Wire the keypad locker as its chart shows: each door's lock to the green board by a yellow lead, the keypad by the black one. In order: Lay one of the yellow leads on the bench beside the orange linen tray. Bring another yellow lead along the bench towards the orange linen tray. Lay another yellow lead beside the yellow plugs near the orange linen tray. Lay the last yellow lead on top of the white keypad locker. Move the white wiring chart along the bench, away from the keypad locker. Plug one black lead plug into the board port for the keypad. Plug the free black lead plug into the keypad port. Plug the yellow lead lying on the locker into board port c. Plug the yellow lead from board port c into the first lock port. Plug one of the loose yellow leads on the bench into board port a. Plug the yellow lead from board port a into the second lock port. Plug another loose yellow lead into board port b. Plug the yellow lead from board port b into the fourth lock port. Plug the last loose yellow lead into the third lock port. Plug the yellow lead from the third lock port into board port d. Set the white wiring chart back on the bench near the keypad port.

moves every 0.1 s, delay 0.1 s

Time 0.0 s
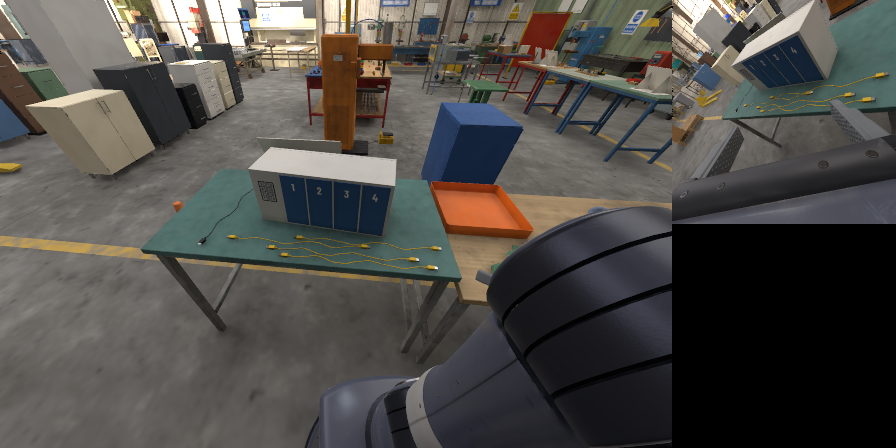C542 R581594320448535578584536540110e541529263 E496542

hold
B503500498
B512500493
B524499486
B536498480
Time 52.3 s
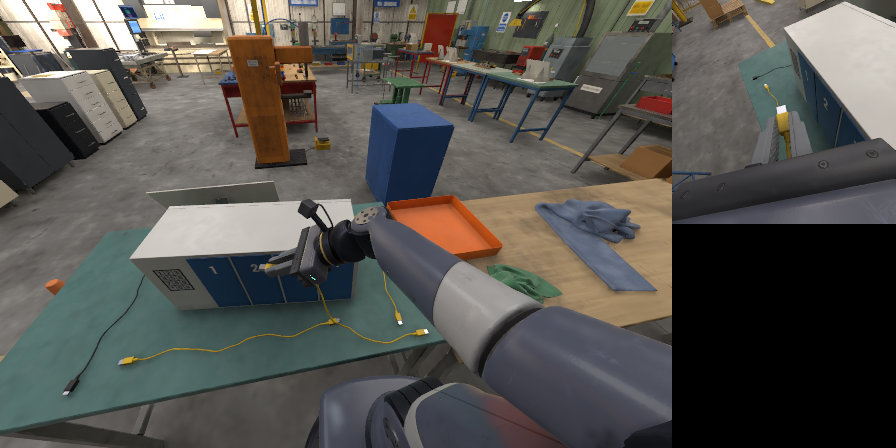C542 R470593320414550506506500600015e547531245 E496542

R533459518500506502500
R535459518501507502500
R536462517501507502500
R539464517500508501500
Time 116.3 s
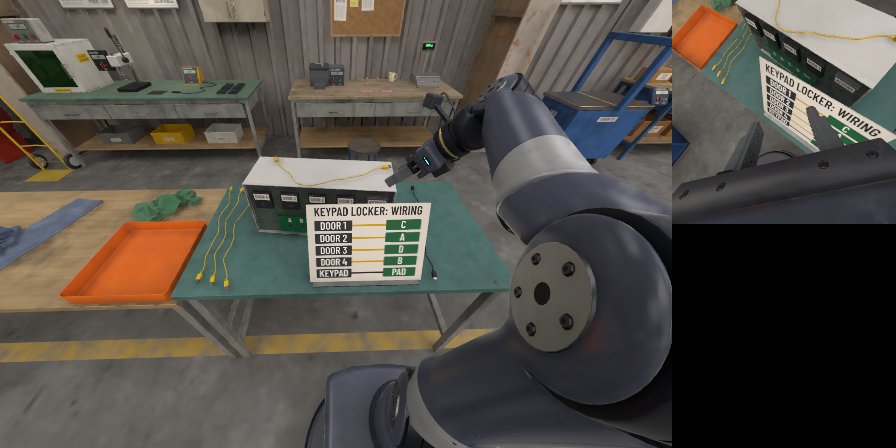C545 R535575365448577538560500580056e543528262 E500545

hold
hold
B504498498
B514494493
B528487485
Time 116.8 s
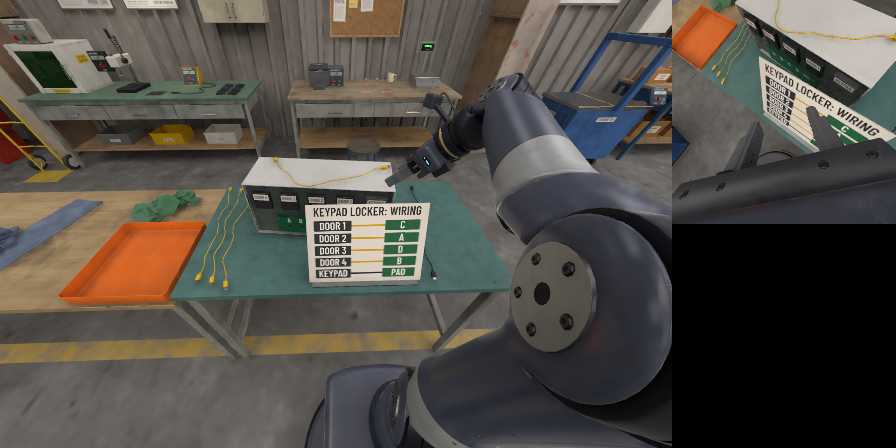C545 R535574365449577538560500580056e543528262 E500545

B540481479
B547478475
B549477474
B545478476
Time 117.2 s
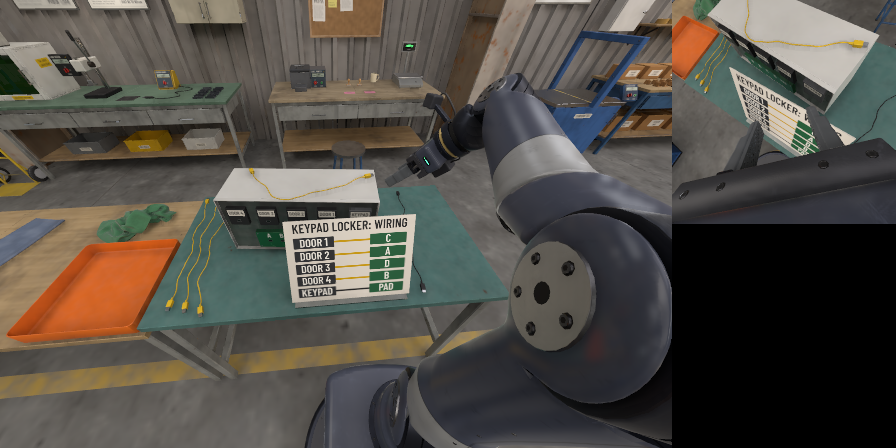C545 R535575365448577538560500580056e541528259 E500545

B539481479
B526488485
B512495493
hold
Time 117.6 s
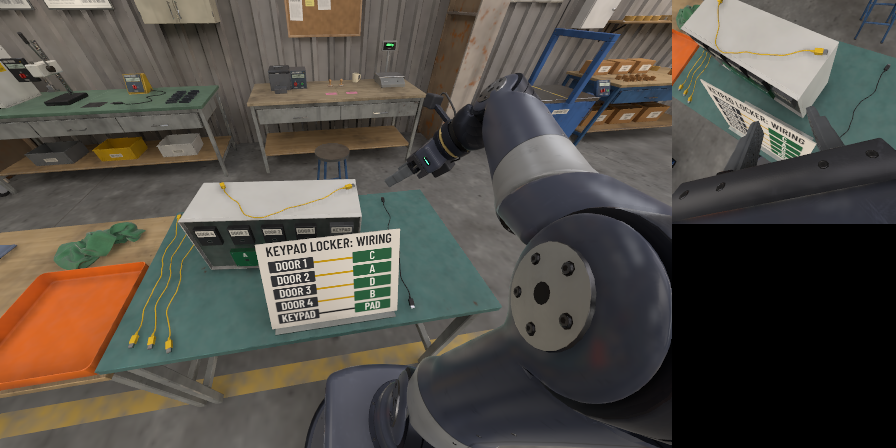C545 R535575365448577538560501580056e542528260 E500545

hold
hold
hold
hold
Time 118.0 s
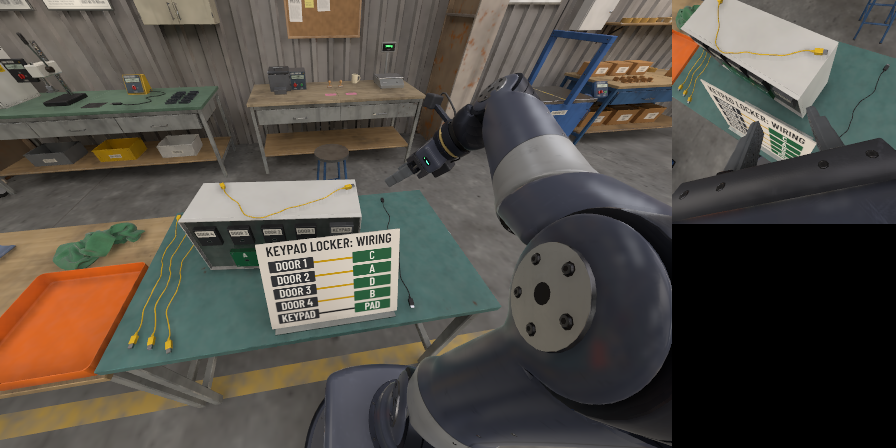C545 R535574365448577538560500580056e543528262 E500545

hold
R498502499499499499500
R496504499498497498500
R492508500497494497500
R488511500495492496500
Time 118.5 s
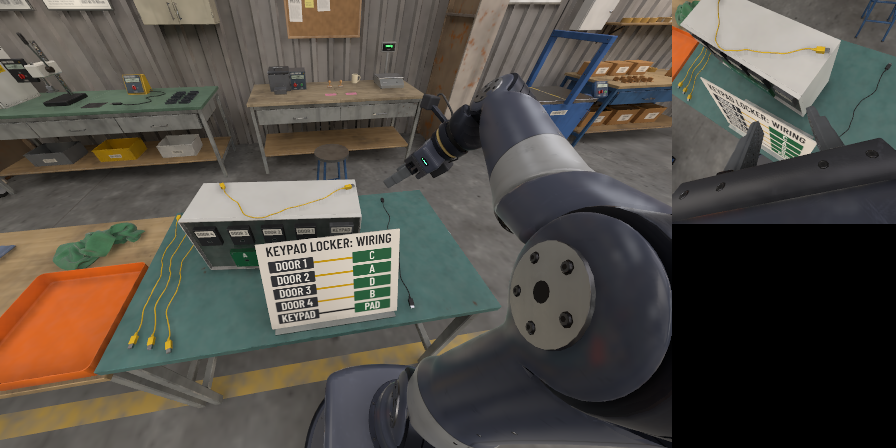C545 R534575365449578536558500581056e543528263 E500545

R483515499493490494500
R481518498492488492500
R479520498491487492500
R479520498491486492500
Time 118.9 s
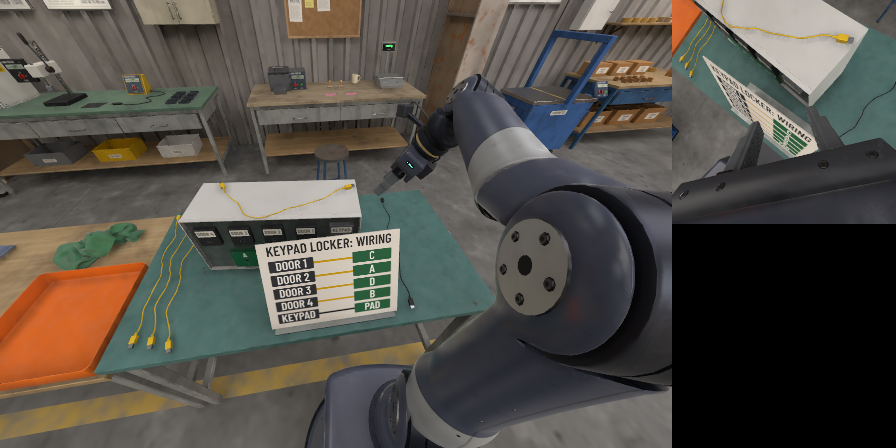C545 R527582365452585521546503589056e544529269 E500545

R479519498491485492500
R479519499491486491500
R479520499491486491500
R480519498491486492500
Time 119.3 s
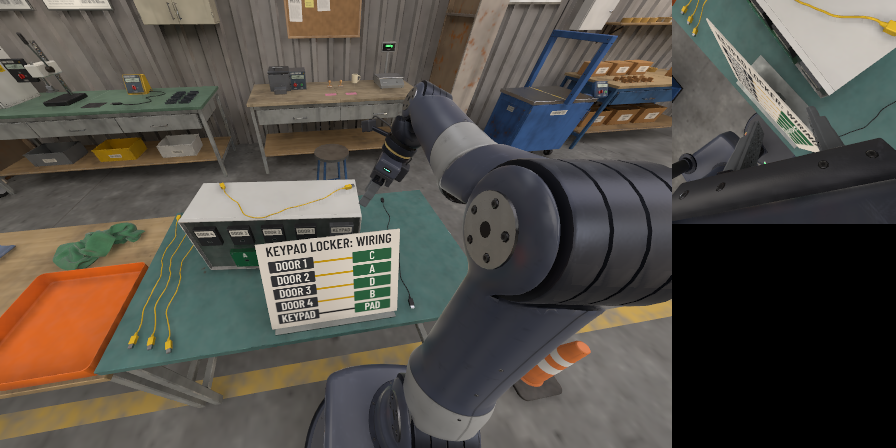C545 R518591364462593500527511596056e542530280 E500545

R480518498491486492500
R480518499491486491500
R480519499491486491500
R481519498490486492500
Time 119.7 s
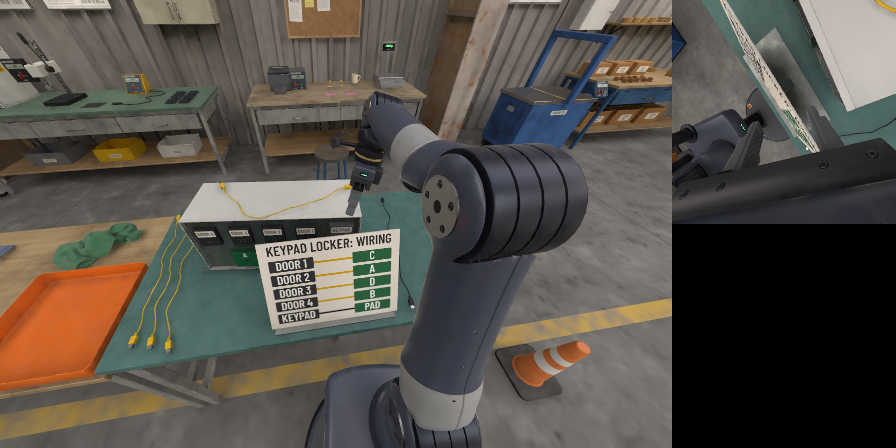C545 R509599363477595481508522597056e537534292 E500545

R481518498491486492500
R482519498491487492500
R484520497492489493500
R487521495494490494500
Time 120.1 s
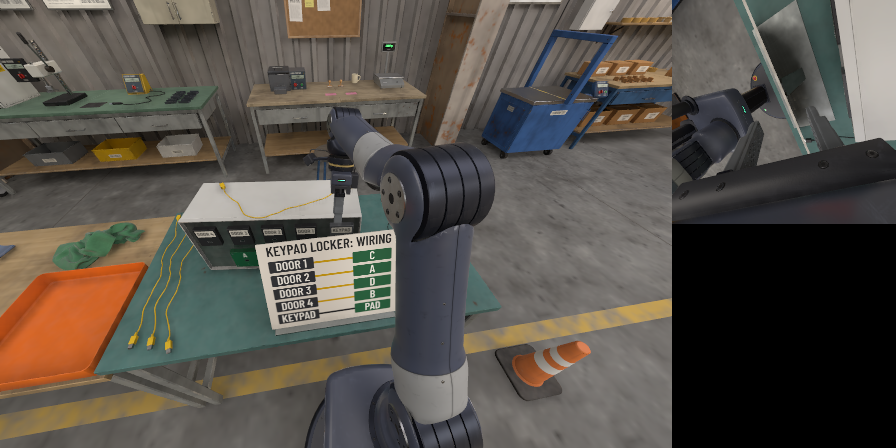C545 R500607362496594465492535593056e529540303 E500545

R492519494496493496500
R495517493497495497500
R499512494
R501508495
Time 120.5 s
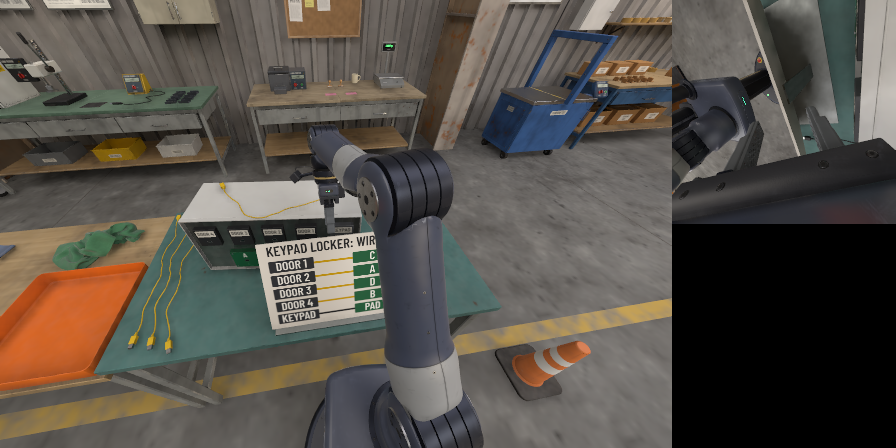C545 R496616360507591458484542589056e523544308 E500545

R502503497
hold
hold
hold
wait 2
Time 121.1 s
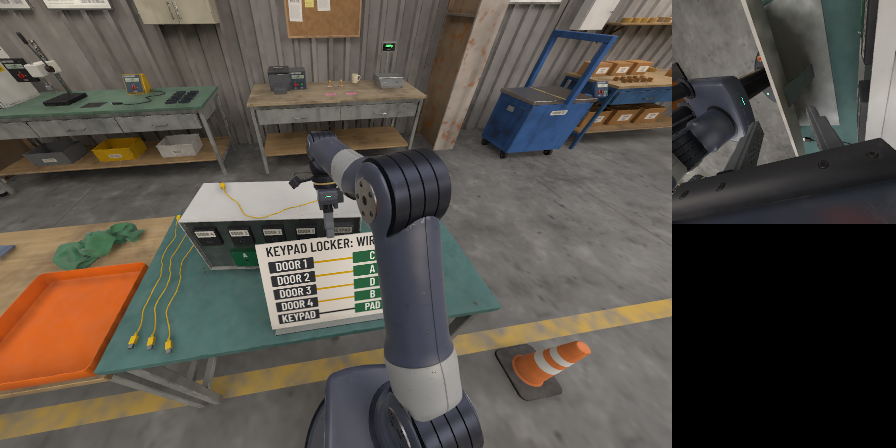C545 R496618359508591458484542589056e523544308 E500545

hold
R502504497
R502509494500500500493
R502516491500499500500
R503522488500499500483
R503524487
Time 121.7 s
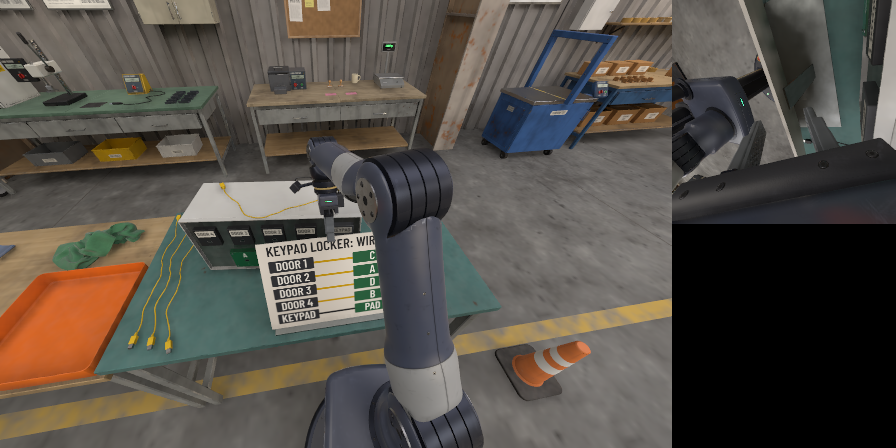C545 R496622357508591458483542589049e523544308 E500545

R502521489500500500493
R502515492
R502509494
R501504496
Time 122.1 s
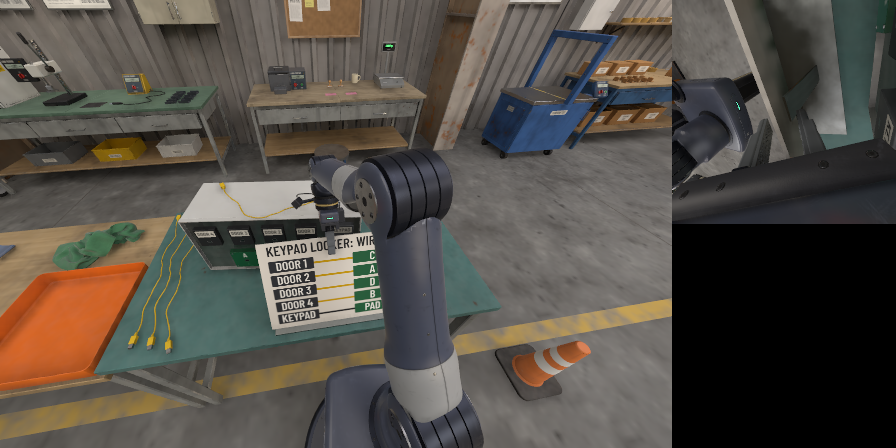C545 R497632353508590458483543589033e523543307 E500545

R501501498
hold
R501499499500500500467
R501499499
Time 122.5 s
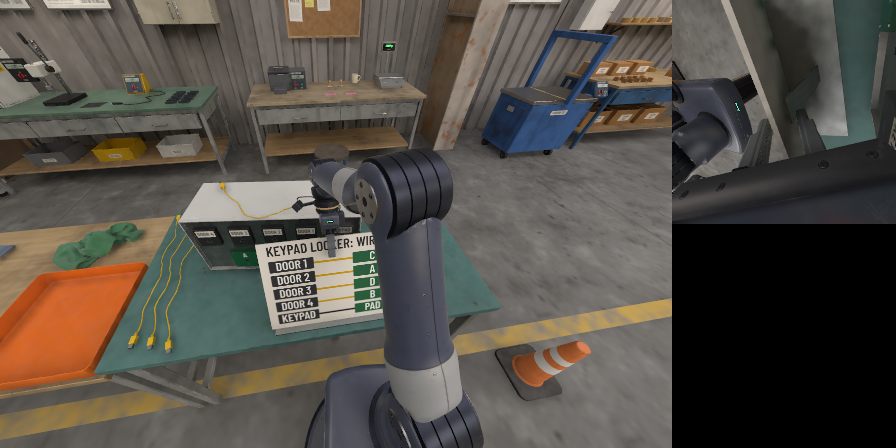C545 R497633352508590458483543589033e523543307 E500545

hold
hold
hold
hold
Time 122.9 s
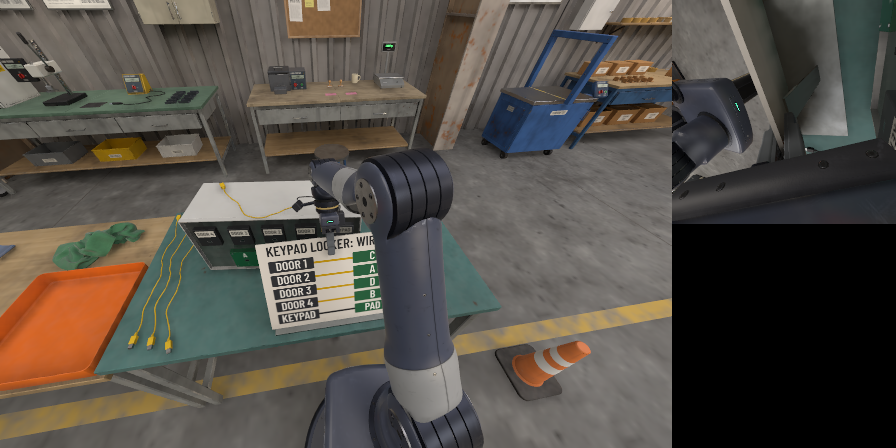C545 R497633352508590458483543589004e523543307 E500545

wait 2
R501496499
R501493499
R502486500498499500500
R505481500
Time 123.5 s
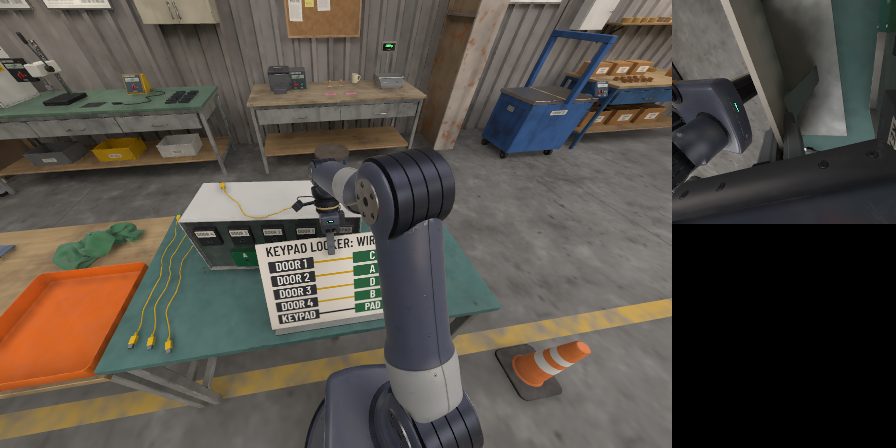C545 R497632352508591459483542589004e523543306 E500545

R512478501498499500500
R520479502499498500500
R529484502499496500500
R536489502499495500500
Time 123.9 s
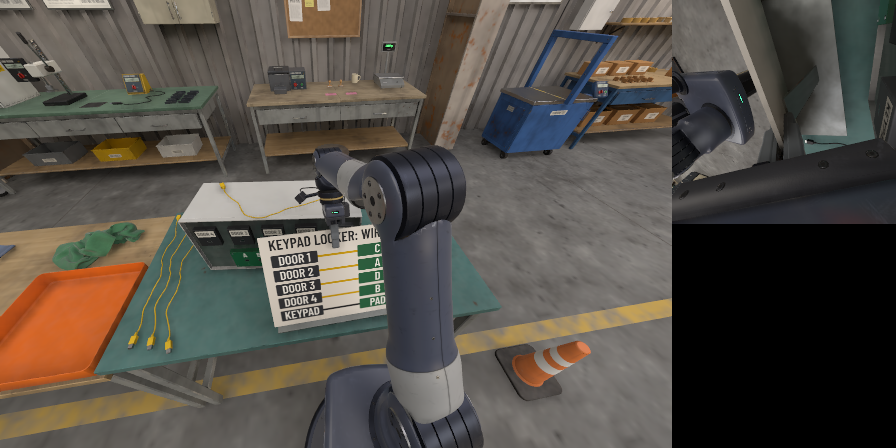C545 R502625353509590458481543588004e526541304 E500545

R541494502498495500500
R545496502498495500500
R546497502498495500500
R546497502499495500500
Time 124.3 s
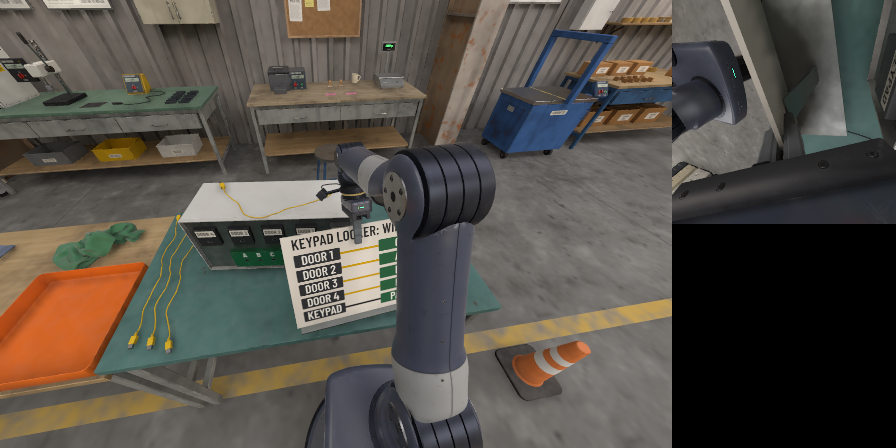C545 R518623355512591459473543586004e532539303 E500545

R545497502499494499500
R545497502498494499500
R546497502498495500500
R546497503499495500500
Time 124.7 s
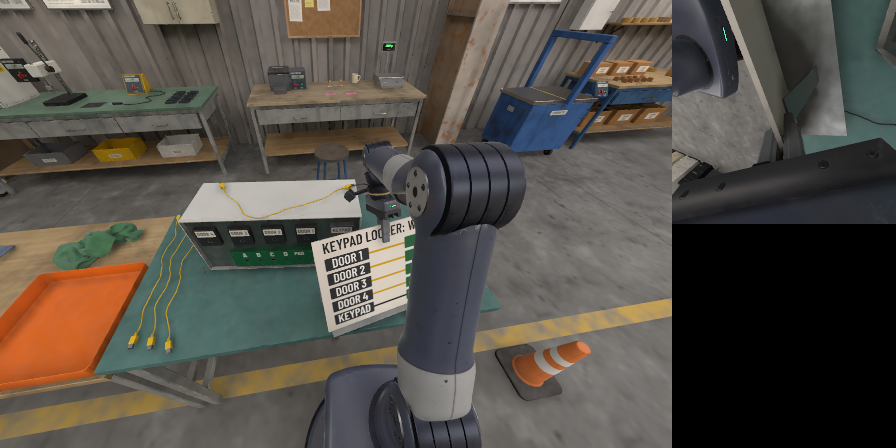C545 R538623357516590460465543583004e538539303 E500545

R543497504499494499500
R541497506498492499500
R536497509499490500500
R533497513499488500500
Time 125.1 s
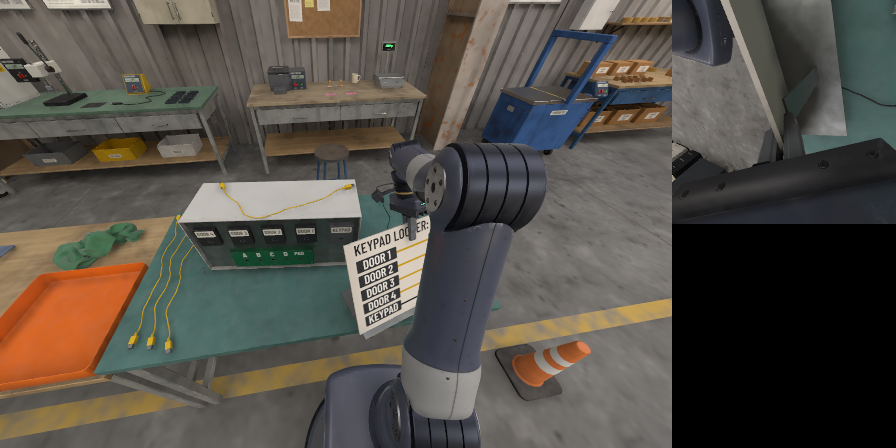C545 R557623360520590462456543579004e544539304 E500545

R528497517499486499500
R525498521499485499500
R522498524499483500500
R521497524499482500500
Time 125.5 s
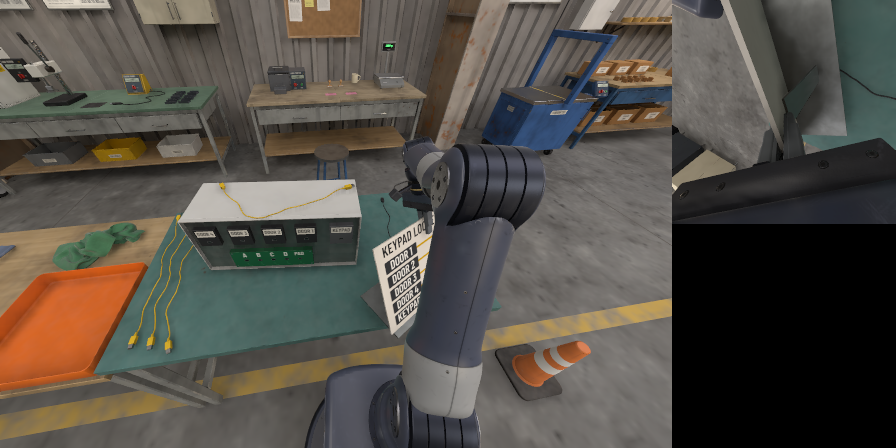C545 R569623368527591468440542568004e547542308 E500545

R520497524499483499500
R520497524500483499500
R520498524499482499500
R520497524499482499500
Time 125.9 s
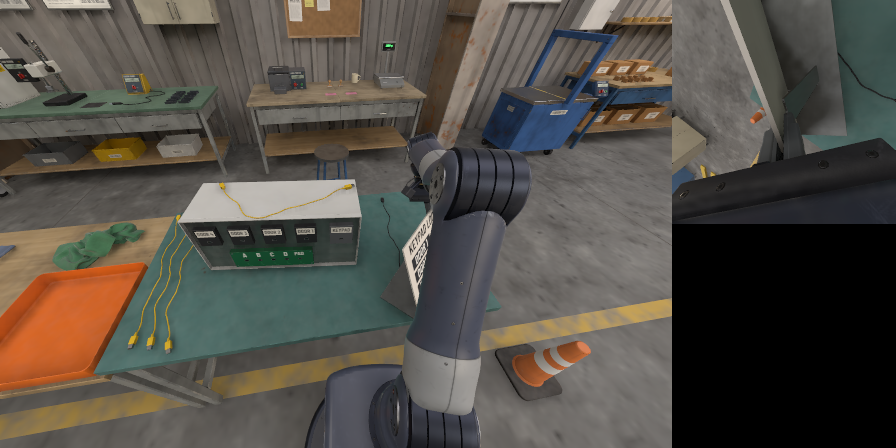C545 R578624379534591476423542549004e549545313 E500545

R520497524499483499500
R519497524500483499500
R519497524500483499500
R520497525500482499500
